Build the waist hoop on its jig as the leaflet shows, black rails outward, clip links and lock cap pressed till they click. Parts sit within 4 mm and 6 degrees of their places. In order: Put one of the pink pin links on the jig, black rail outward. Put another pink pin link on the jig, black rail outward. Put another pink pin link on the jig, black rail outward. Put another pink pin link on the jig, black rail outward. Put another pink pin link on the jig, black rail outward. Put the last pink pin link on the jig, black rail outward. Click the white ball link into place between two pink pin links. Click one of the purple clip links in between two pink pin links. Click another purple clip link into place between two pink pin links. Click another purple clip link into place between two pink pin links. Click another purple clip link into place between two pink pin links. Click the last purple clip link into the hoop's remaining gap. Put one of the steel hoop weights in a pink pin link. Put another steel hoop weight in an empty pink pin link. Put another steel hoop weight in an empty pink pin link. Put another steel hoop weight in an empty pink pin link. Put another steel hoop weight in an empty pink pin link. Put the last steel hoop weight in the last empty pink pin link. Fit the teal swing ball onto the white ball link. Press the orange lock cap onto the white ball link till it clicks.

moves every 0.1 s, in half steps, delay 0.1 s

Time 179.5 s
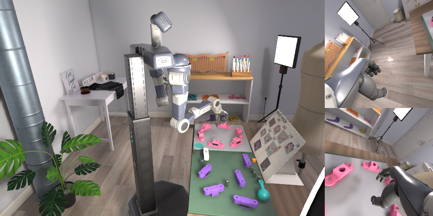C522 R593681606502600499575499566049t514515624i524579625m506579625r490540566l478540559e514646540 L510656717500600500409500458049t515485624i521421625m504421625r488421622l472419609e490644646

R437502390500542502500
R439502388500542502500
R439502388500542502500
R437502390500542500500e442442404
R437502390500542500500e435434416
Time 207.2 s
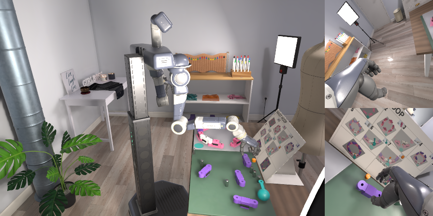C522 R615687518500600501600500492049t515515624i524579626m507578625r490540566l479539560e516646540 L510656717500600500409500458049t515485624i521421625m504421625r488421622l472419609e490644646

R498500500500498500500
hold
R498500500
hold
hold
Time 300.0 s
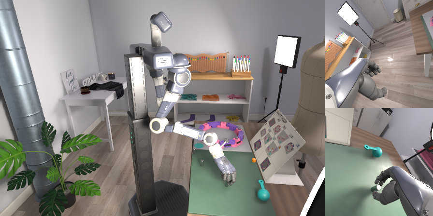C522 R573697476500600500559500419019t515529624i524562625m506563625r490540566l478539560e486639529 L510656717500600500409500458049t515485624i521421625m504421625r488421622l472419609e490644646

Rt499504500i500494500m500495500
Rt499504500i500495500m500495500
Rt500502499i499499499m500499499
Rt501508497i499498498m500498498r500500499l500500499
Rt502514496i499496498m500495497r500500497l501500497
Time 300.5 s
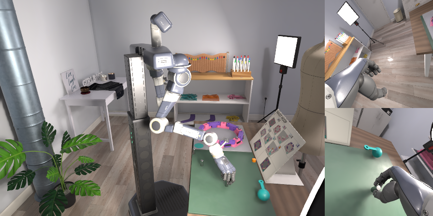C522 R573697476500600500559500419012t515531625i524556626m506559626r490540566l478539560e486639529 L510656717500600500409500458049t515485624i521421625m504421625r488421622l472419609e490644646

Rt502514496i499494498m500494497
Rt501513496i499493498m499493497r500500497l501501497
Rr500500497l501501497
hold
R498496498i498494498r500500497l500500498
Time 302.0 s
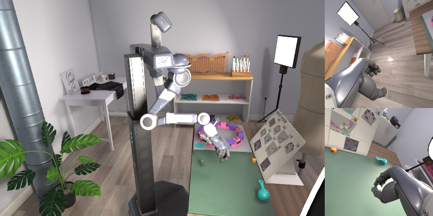C522 R570676501500600499575499434009t515534624i524556625m506560625r490542556l478542551e471629524 L510656717500600500409500458049t515485624i521421625m504421625r488421622l472419609e490644646

R486502629502470500500e485480481
R486502631502470500500e497490480
R484500629500468500500e509502479
R484500629500468500500e523514481
R486500627502470500500e537524488
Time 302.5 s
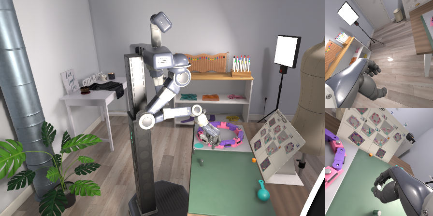C522 R566676537501600499591499458009t515534624i524556625m506560625r490542556l478542551e468625519 L510656717500600500409500458049t515485624i521421625m504421625r488421622l472419609e490644646

R486500627502470502500
R486500627502468502500
R486500627502468500500
R484500627502470500500
R484500625500470500500
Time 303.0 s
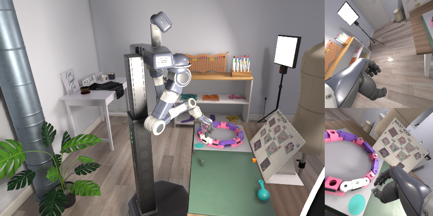C522 R562676572500600500599500486009t515534624i524556625m506560625r490542556l478542551e481634519 L510656717500600500409500458049t515485624i521421625m504421625r488421622l472419609e490644645

R487504611500472500500
R490512592502478500500
R492524556502486502500
R494528526502492502500
R496518506
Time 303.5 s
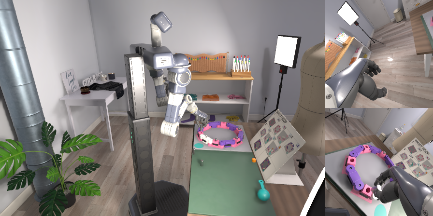C522 R559679600500600499600500508009t515534624i524556625m506560625r490542556l478542551e501643526 L510656717500600500409500458049t515485624i521421625m504421625r488421622l472419609e490644645

hold
hold
R500500498
hold
hold
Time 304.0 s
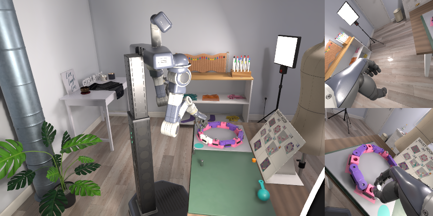C522 R559682601500600500600500509009t515534624i524556625m506560625r490542556l478542551e501643526 L510656717500600500409500458049t515485624i521421625m504421625r488421622l472419609e490644645

Rt500511497m500492497r500501500
hold
hold
R500502498
R500508500
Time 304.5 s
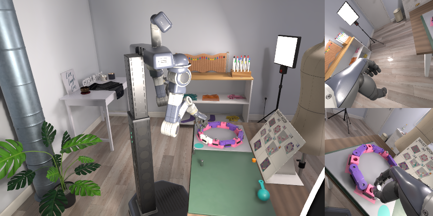C522 R559682601500600500600500509009t515533624i524556625m506559625r490543556l478542551e501643526 L510656717500600500409500458049t515485624i521421625m504421625r488421622l472419609e490644646

R500510500
R500510498
R500510496
R498510498
hold
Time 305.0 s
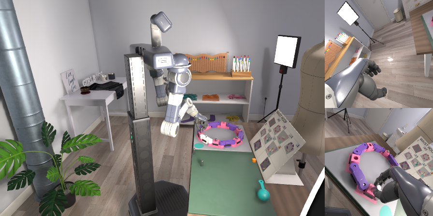C522 R559685601500600500600500509009t515533624i524556625m506559625r490543556l478542551e501643526 L510656717500600500409500458049t515485624i521421625m504421625r488421622l472419609e490644646

R498500498
hold
hold
R498508498
R498516498
R498518498
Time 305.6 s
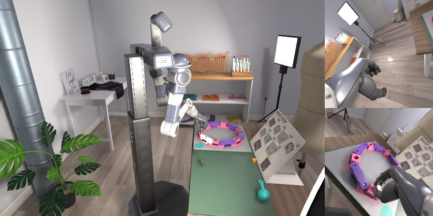C522 R559686601500600500600500509009t515533624i524556625m506559625r490543556l478542551e500643526 L510656717500600500409500458049t515485624i521421625m504421625r488421622l472419609e490644646

R498514498
R498508498
hold
hold
hold
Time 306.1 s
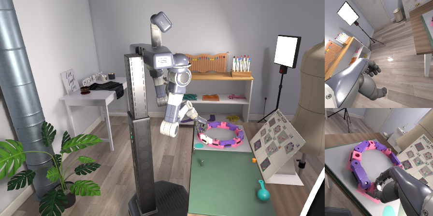C522 R559690601500600500600500509009t515533624i524556625m506559625r490543556l478542551e500643526 L510656717500600500409500458049t515485624i521421625m504421625r488421622l472419609e490644646

R500502498t500506498i499497499m500496498
R500504498t500499500i500499500m500499500
Rt500499500i500502500m500502500
Rt500498500i500504500m500503500
Rt500497500i500505500m500504500
Rt500493500i501512500m500508500r500499502l500499501
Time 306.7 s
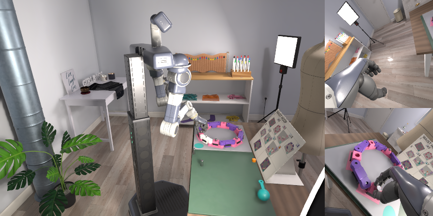C522 R559690601500600500600500509013t515531624i523557625m506561625r490543556l478542551e500643526 L510656717500600500409500458049t515485624i521421625m504421625r488421622l472419609e490644645

R498498498i500514500m500509500r500500504l501497503
R498492498t500497500i500513500m501509500r500499504l501498505
R498472498i500504500m501502500
R497454488500506500500i500498500r500497504l500500502
R491454453500524500500m500497500r500498504l500500502
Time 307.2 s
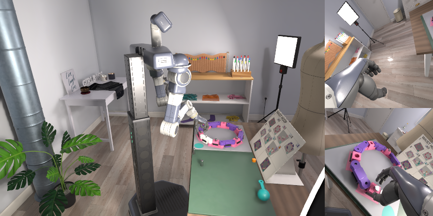C522 R559688601500600500600500509032t515525624i524572625m506571625r490542560l479539555e500643526 L510656717500600500409500458049t515485624i521421625m504421625r488421622l472419609e490644646

R485464415500544500500r500499505
R483478387500558500500m500499500r500500502l500500502
R480492370500566500500r500500502
R479500364498570500500l501500502
R481502362498572500500
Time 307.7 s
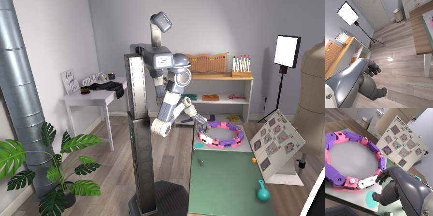C522 R556680578500600501595500468029t515525624i524569625m506569625r490540565l478539558e486637520 L510656717500600500409500458049t515485624i521421625m504421625r488421622l472419609e490644646

R481502364498572500500
R481500364498570500500
R479500364500570500500
R478502366500570500500
R481512383498562500500
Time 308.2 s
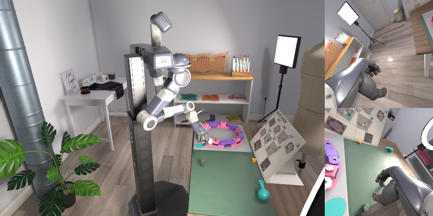C522 R550680541500600501555501416029t515525624i524569625m506569625r490540566l479539559e468626522 L510656717500600500409500458049t515485624i521421625m504421625r488421622l472419609e490644646

R486522405498550500500e494502536
R492532441498530500500
R498534474498512500500
R499524492
hold
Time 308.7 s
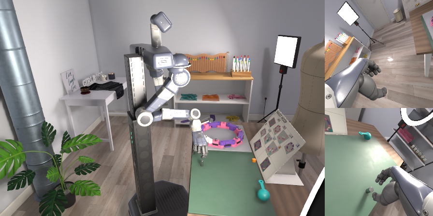C522 R547686520500600500520500402029t515525624i524569625m506569625r490540566l479539559e465625530 L510656717500600500409500458049t515485624i521421625m504421625r488421622l472419609e490644646

R498500500500500500500
hold
hold
hold
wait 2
R500510498
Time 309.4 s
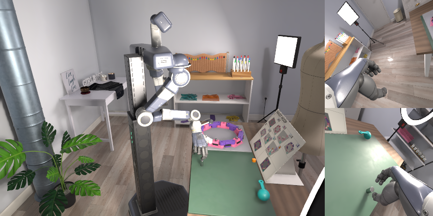C522 R547687520500600500520500402029t515525624i524569625m506569625r490540566l479539559e465625530 L510656717500600500409500458049t515485624i521421625m504421625r488421622l472419609e490644646

R502522498500502500500
R502530500
R500534500
R498532498
R498524498
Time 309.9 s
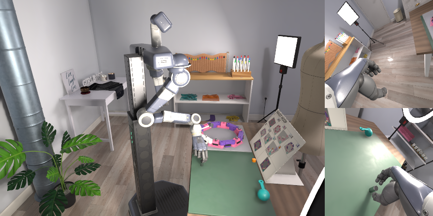C522 R547694520500600500519500402029t515525624i524569625m506569625r490540566l479539559e466626531 L510656717500600500409500458049t515485624i521421625m504421625r488421622l472419609e490644646

hold
R500502500
hold
hold
R500504498t500504500i500497500m500496500
R500506498t500505500i500496500m500495500
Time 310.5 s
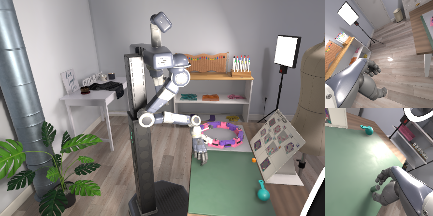C522 R547696520500600500519500402029t515525624i524569625m506569625r490540566l479539559e467627531 L510656717500600500409500458049t515485624i521421625m504421625r488421622l472419609e490644646

Rt500505500m500495500
Rt500505500i500496500m500495500
Rt500504500i500496500m500495500
Rt500504500i500496500m500495500
Rt500500499i500496500m500498500
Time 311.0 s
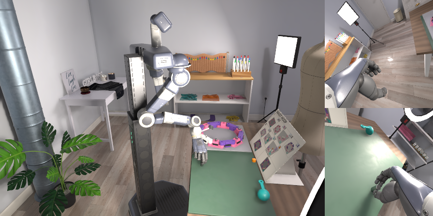C522 R548697520500600500519500402015t515532625i524563625m506561625r490540566l479539559e467627531 L510656717500600500409500458049t515485624i521421625m504421625r488421622l472419609e490644646

Ri500496501m500501500
Ri500496501
Rt500499501i500495500
Rt500499500m500499499
Rt500504499i499496498m500497499r500500499
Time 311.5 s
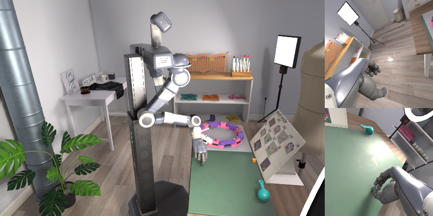C522 R548697520500600500519500402014t515530624i524557626m507561626r490540566l479539559e467627531 L510656717500600500409500458049t515485624i521421625m504421625r488421622l472419609e490644646

Rt501507498m500496499r500500497l500500498
hold
R498496498t501508498i500497499m499497499r500500497l501500497
R498478498t501509498m499496498r500500497
R500454500i499496499r500500497l501501498
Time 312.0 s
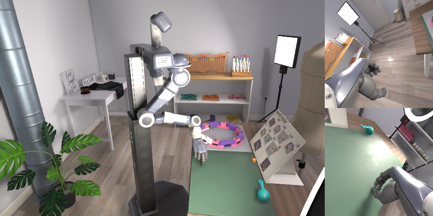C522 R547696520500600500519500402011t515532624i524556625m506560625r490540563l479539557e467627531 L510656717500600500409500458049t515485624i521421625m504421625r488421622l472419609e490644646

R502428502502498500500i499495499m500494498r500500497l500500498
R505412510500494502500t500508498r500500497l500500498
R523426544500478500500t500510497i499495498m500493497l500500498
R545454579500460500500t500511497i499495498r500501497l500501498
R556480600500450500500t501513496m500493497l500501498e558540470
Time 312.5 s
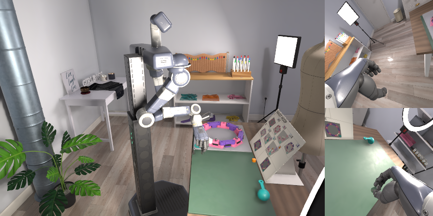C522 R551678527500600500530500405009t515533624i524555625m506559625r490540559l479540553e466626530 L510656717500600500409500458049t515485624i521421625m504421625r488421622l472419609e490644646

R559494606500448500500
R559500608502446500500i499495498m500492497r500501499l500501499
R557500608502446500500t500513496
R557500608502446500500
R557498608502446500500m500491496r499502499
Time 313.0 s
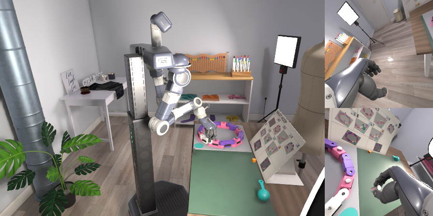C522 R567676556499600500572500431009t515533624i524554625m506559626r490541557l478541551e485638526 L510656717500600500409500458049t515485624i521421625m504421625r488421622l472419609e490644646

R557498608502446498500
R557500606502446498500
R557500606502446500500
R557498608502446500500
R557498606502448500500
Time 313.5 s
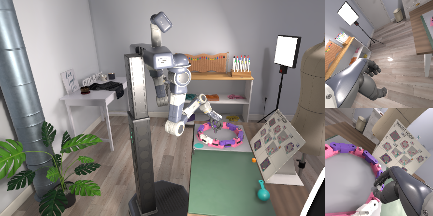C522 R583676586499600499597501475009t515533624i524554625m507559625r490543556l478541551e508645532 L510656717500600500409500458049t515485624i521421625m504421625r488421622l472419609e490644645

R557498606502448500500
R557498606502446498500
R557498606504446498500
R557498606504446500500
R558500604502448500500
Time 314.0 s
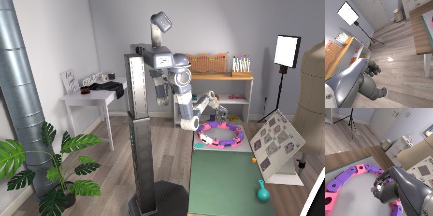C522 R599676616500600499597501525009t515533624i524554625m507559626r490543556l478541551e531644543 L510656717500600500409500458049t515485624i521421625m504421625r488421622l472419609e490644645

R552504594502454500500
R543512577504460500500
R527522546504476500500
R511528519504490498500
R500520504t501513496i498496499m499490495
